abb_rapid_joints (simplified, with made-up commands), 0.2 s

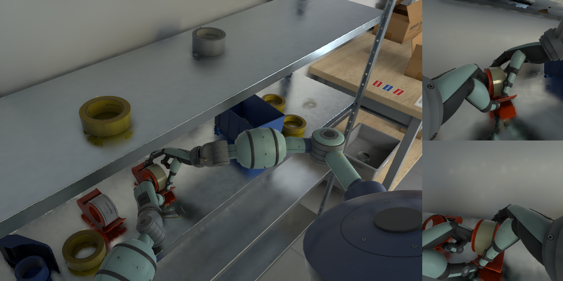R joints 88 42 -91 96 -134 32 -91, 690 -79 62, 25 60 -76, 96 -5 28, 88, tips 16 -9 124, 24 94 125, 6 93 126, -10 41 66. L joints 70 29 -78 99 14 -38 95, 654 -52 34, 34 -63 -69, -87 7 -49, 15, tips 15 -27 124, 15 -68 126, 6 -45 63, -10 -43 56. Torso joints 378. Camera 3 425 887, 53 -57 -63, -72 -70 3
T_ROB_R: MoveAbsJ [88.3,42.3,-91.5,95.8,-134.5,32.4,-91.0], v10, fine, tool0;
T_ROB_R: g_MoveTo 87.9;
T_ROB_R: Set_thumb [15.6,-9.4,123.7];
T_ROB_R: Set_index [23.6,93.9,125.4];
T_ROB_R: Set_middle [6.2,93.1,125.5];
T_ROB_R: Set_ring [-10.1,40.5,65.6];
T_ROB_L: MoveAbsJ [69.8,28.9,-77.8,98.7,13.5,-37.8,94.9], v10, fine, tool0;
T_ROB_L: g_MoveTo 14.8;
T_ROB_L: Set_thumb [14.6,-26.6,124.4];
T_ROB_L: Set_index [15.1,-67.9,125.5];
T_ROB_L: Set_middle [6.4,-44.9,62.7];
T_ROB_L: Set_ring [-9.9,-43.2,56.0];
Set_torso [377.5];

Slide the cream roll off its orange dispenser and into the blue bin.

T_ROB_R: MoveAbsJ [88.1,42.3,-91.5,95.8,-134.6,32.4,-90.9], v10, fine, tool0;
T_ROB_R: g_MoveTo 66.5;
T_ROB_R: Set_thumb [15.1,16.5,127.3];
T_ROB_R: Set_index [23.1,85.4,126.3];
T_ROB_R: Set_middle [6.2,87.5,125.0];
T_ROB_R: Set_ring [-10.1,40.5,63.1];
T_ROB_L: MoveAbsJ [70.1,28.8,-78.0,98.6,14.2,-37.9,94.7], v10, fine, tool0;
T_ROB_L: g_MoveTo 0.0;
T_ROB_L: Set_thumb [19.9,-53.7,115.0];
T_ROB_L: Set_index [19.5,-39.0,114.7];
T_ROB_L: Set_middle [6.5,-44.4,63.0];
T_ROB_L: Set_ring [-9.9,-42.9,56.0];
